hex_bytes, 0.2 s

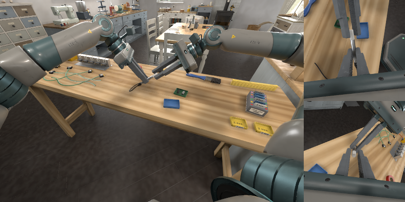R 20 268 490, -82 58 0, -31 -44 84, 21. L -30 298 491, 58 82 0, -1 0 -100, 10. Camera 420, 0 66 75, 100 0 0

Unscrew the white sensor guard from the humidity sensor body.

7FB7FC8177F17FBB02D5F800800800800800800FF7
